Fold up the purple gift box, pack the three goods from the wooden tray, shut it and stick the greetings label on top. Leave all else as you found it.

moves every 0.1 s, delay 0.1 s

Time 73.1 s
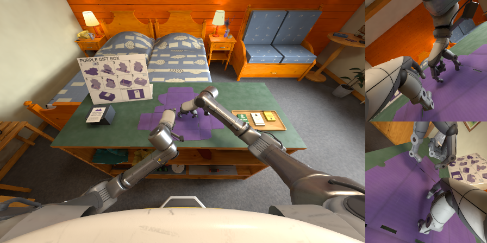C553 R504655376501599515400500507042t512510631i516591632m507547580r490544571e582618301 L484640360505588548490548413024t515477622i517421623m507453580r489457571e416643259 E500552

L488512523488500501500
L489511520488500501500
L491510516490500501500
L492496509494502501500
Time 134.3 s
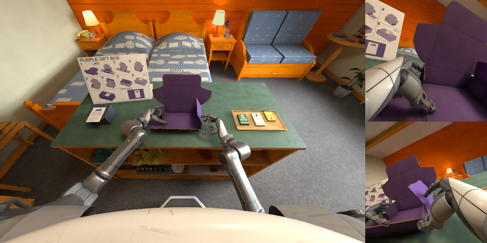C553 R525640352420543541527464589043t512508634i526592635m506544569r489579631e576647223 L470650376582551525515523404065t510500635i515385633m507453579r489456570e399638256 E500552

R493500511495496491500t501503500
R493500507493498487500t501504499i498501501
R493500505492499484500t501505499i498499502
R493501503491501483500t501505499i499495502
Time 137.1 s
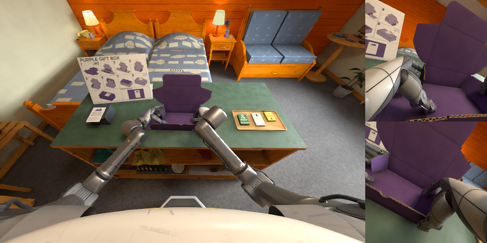C553 R521646359487599507502493600044t512509634i524595635m506544569r487580632e575641269 L470650376582551525515523404065t510500635i515385633m507453579r489456570e400638256 E500552

R500513499498501490500t501505500i500492501
R500513499497501491500t501507500i502492500r501501500
R501512498497501494500
R501512499497500497500
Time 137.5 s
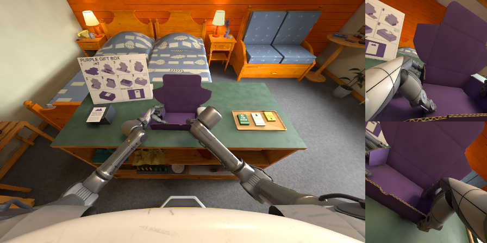C553 R521646360499600508502492600041t512509634i524590637m506543569r489579631e574640272 L470651377582551525515524404065t510500635i515385633m507453579r489456570e400638256 E500552

R501507499497498500500t500501500i501506498
R501500498497495501500t500501501m499500500
R503497498498491501500i500506498m499500499
R504496498499487501500i499507499m499500499
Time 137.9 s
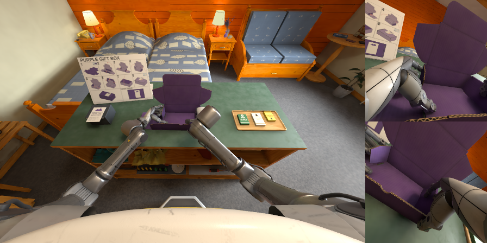C553 R521646359501600506499494600042t512509634i526592635m506544569r489579631e574639273 L470650377582551525515523404065t510500635i515385633m507453579r489456570e400638256 E500552

R504497498500488501500t500502500i498505500
Rt501503499i497501501m501500500r500501500
hold
hold
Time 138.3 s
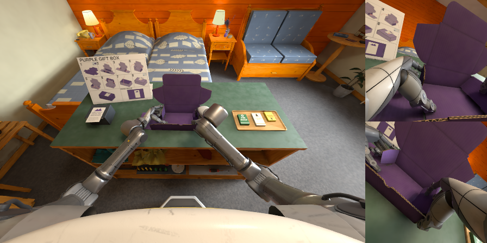C553 R522644358499600506485494599045t512510634i525598635m505544568r489579631e580638272 L470650376582551525515523404065t510501635i515385633m507453579r489456570e399638255 E500552

hold
R500501497499494499500t500499500i492495500m501503512r499480489e509494508
R501501494499488499500i492491500r500462455
R502501496500486500500i494488500r501470443
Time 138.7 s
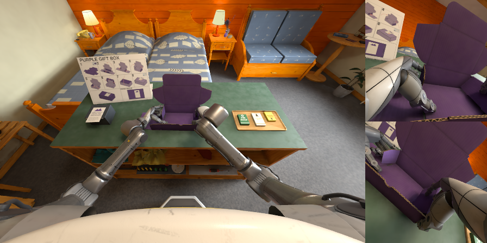C553 R523644358499600505482495598045t512510634i522598635m507544572r488574629e581638273 L470650376582551525515523404065t510501635i515385633m507453579r489456570e400638255 E500552

R504502500500486500500i498486500
R503502504500486500500i499487500
R501502505499486500500i499487500
R499502505499485500500t500507500i499494500r500500499
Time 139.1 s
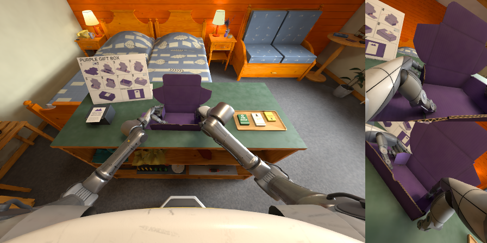C553 R523644358498600506462494592042t512509634i517588635m507547580r489544572e589635274 L470650376582551525515523404065t510500635i515385633m507453579r489456570e400638255 E500552

R498502505500484500500t501522498i501483497m500500497r500500497
R498502504499483500500t503535494i503471492m500500496
R499503503498482499500t503532492i504469491r500500497
R497501504498481499500t502531491i503476492m500500497r500500497
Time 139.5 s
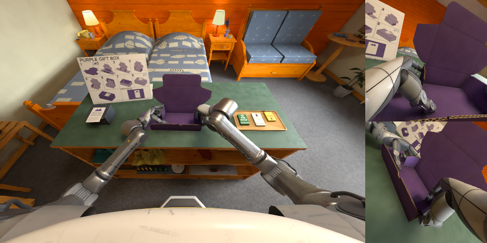C553 R523644360498600504442495581018t514524633i518571633m507547578r489544569e595630277 L470650376582551525515523404065t510500635i515385633m507453579r489456570e399638255 E500552

R497501504498481498500t502528491i502483494m500500497r500500497
R496501505497481498500t501521495i500491498m500500497r500500497
R496502506497481497500t500513497i499499500m500500497r500501497
R495502506496481496500t500508499i499505502m500500497r500501497
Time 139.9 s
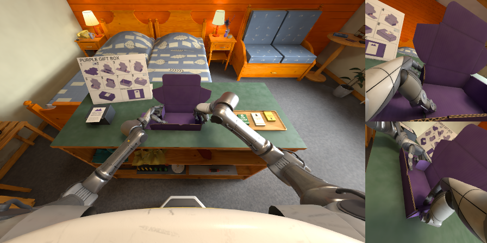C553 R522644361500600501422499562009t515528633i519561632m507547574r489544566e600623285 L470650376582551525515524404065t510500635i515385633m507453579r489456570e399638256 E500552

R495502506496482494500t500504499i499508503m500500497r500501497
R495502505496483493500t499501500m500500497r500501497
R496503503496483491500t499499500i499504501m500501499r500501499
R496505502496483490500t499498500i499503500m500501501r500500501
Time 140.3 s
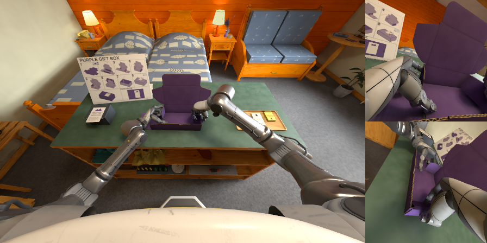C553 R521645363508600497409509540014t515527633i517568634m507547570r489545562e600615295 L470650376582551525515524404065t510500635i515385633m507453579r489456570e399638255 E500552

R497506501496484489500t500502500i499499500m500501503r500499503
R498508501497486488500i500499500m500500504r500499504
R499509501498489488500t500502500m500500504r500499504
R499509500498494491500m499500504r500499503
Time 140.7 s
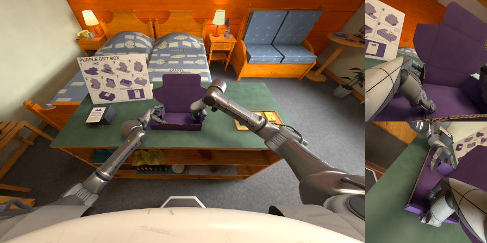C553 R521647363524597496405525518016t515526634i516570635m507548572r489545564e596608304 L470650376582551525515523404065t510500635i515385633m507453579r489456570e400638255 E500552

R499508499499498494500r500499503
Ri500501500m500500503
hold
R499502499500500499500r500500501
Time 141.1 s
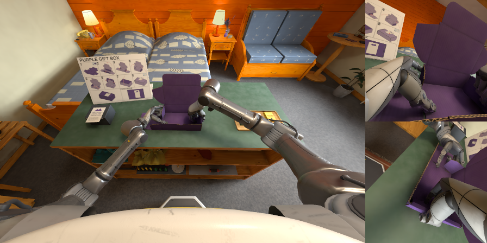C553 R522649364533594496407534512016t515526634i517570635m507547576r489544568e593606307 L470650376582551525515523404065t510500635i515385633m507453579r489456570e400638255 E500552

Rm500500501
hold
Rt500503500i500497500r500500501
R500501501t501514497i501487497m500500499r500500499
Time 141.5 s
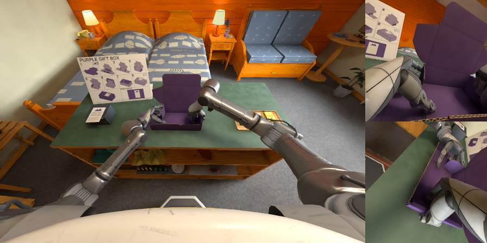C553 R522649364534594496407534512017t515526634i517571635m507547578r489544569e593606307 L470650376582551525515523404065t510500635i515385633m507453579r489456570e400638255 E500552

R500501502500500500500t501515497i501486497m500500498r500501498
R501501502500500501500t501514497i502486496m500500497r500500497
R502500501500500502500t501514497i502485496m500500497r500501497
R503499500501500503500t501515496i503484495m500500497
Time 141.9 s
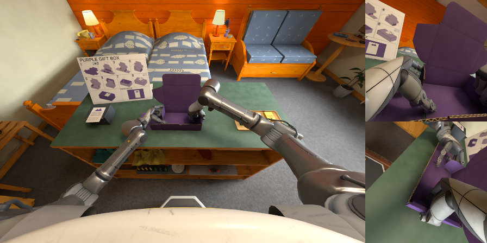C553 R522649364533594496406533512012t515529634i517569635m507547576r489544567e593606307 L470650376582551525515524404065t510500635i515384632m507453579r489456570e400638255 E500552

R502498500501500504500t501516495i503482494r500501498
R502498500501500505500t501517495i503480493
R503497500501500506500t501517496m500500499
R504496500501500507500t501517495i503479492r500500499
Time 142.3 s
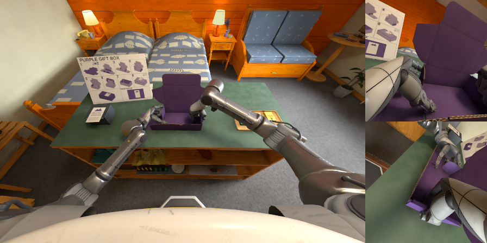C553 R523648364527596497404527512009t516532633i518568635m507547573r489545565e596607304 L470650376582551525515523404065t510500635i515385633m507453579r489456570e400638255 E500552

R503495500501500507500t501518494i503477491m500501499
R503495500501500507500t500518494i503476491m500501499r500500499
R503495500501500506500t501520493i504476490m500500499
R504494500501501505500t501522492i504476490r500501499
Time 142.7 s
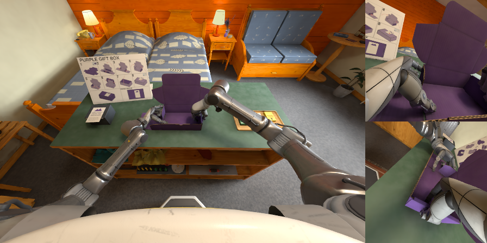C553 R523647364517599498402517512006t516534633i517565634m507548572r489545564e599608301 L470650376582551525515523404065t510500635i515384633m507453579r489456570e400638255 E500552

R504494500501501505500t501523492i502475489m500499499
R503495500501500504500t501524491i501474488
R503496500500500503500t502525490i504472487m500499499r500500499
Rt502525490i502469486
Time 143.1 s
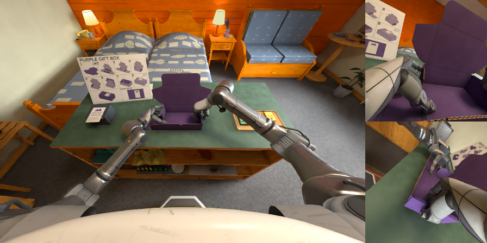C553 R524645364510600499401510513004t516536633i521565635m507548570r489546563e602609299 L471650376582551526516523404065t510500635i515385633m507453579r489456570e401638255 E500552

Rt502526489i504468485m500500499r500500499
R501497501t503528488
Rt503530487i506469484r500500499
Rt503531486i505474486m500499500
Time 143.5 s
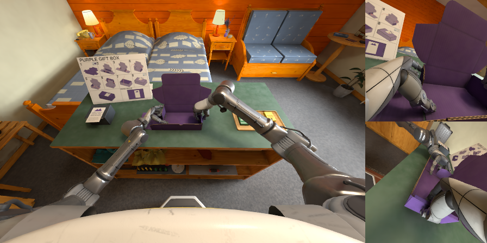C553 R524645363509600498401509512000t517538633i518557633m507549568r489546562e602609298 L471650376582550526516523404065t510500635i515385633m507453579r489456570e401638254 E500552

Rt503531486r500501499
R500499501500500499500t503530486
R499504501500500493500t502530486
R497510501499500486500t502530486
R496515501498500482500t502530486
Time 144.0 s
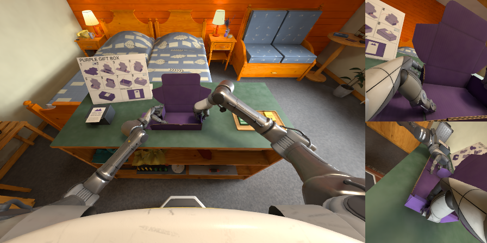C553 R524646364512599498402512512000t517539633i518558634m507549568r489547560e601608299 L471650376582551526516523404065t510500635i515385633m507453579r489456570e400638255 E500552

R496515500498500482500t502524490i504480490m500500499r500500499
R498517500498500488500t502525490
R501518500t503530487i504479489
R502517499499500499500t504534485i505477488
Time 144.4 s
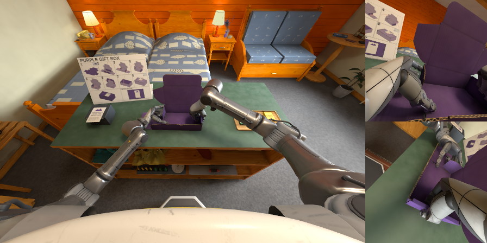C553 R524649365533594496406533512000t516535633i519555632m507548567r489547560e595605307 L471651377582551526515524404064t510499635i516384633m507453579r489456570e401638256 E500552

R503516499500500500500t504534486
R503516499499500500500t504535486
Rt504535485
Rt504535485r500500501
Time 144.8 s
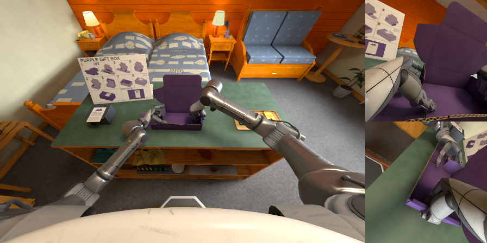C553 R523649366531595497406531512001t516534634i519553631m507548567r489547560e595606307 L471651377582551526515524404064t510499635i516384633m507453579r489456570e401638257 E500552

Rt504535485
Rt503527490i503484492
R503515499t501510498i501494498r500500499
R503513499t500500499i500501500r500500499
R504508498499500500500t500500499
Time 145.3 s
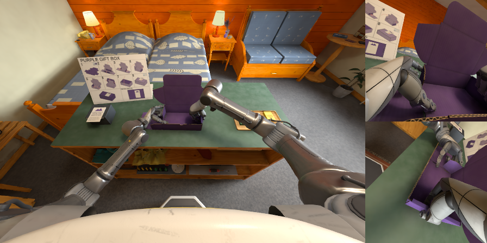C553 R523650365531595496406531512002t516533634i519553631m507548567r489547560e595606307 L471651377582550526515524404064t510499635i516385633m507453579r489456570e401638256 E500552

R503499498500500503500t500499500i500501500
R503492498501500507500
R503489499502500510500t500497500i500500499
R503489499502500514500i500501499
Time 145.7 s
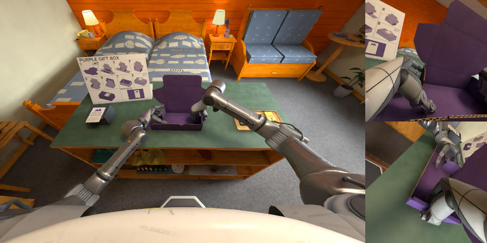C553 R524649364525597497404525512005t515532633i518558632m507549567r489547559e597607304 L471650376582551526516523404065t510501635i516387633m507453579r489456570e401638254 E500552

R502489499502500516500
R502492498502500518500t500499500i500499499
R500494499502500519500
R499499499502500520500i500498499
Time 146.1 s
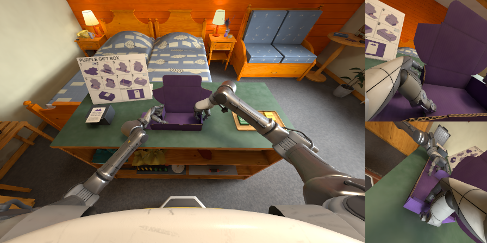C553 R524644364502600500401502512008t515529633i518559631m507548567r489547559e603609297 L470650376582551526516524404064t510500635i516386633m507453579r489456570e400638254 E500552

R498503500502500519500i500499500
R498508499502501515500t500500501i499506503m500498504r500498505
R498511500502501511500i498510504m500499508
R498514499r500499506
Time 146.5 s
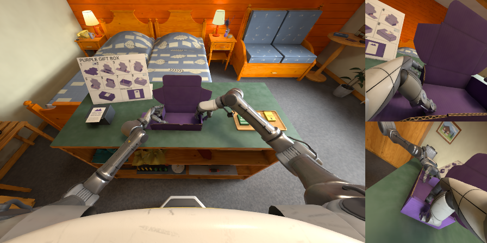C553 R523645364478597503403478513010t515528634i518562633m507547569r489545562e606615289 L470650376582551526516524404064t510500635i516386633m507453579r489456570e400638255 E500552

R498515499500500500500t500502500m499500504r500499504
R498515499499500496500m499499504
R498515499498500495500m499499506
R499515499498500495500t500503500m500498507
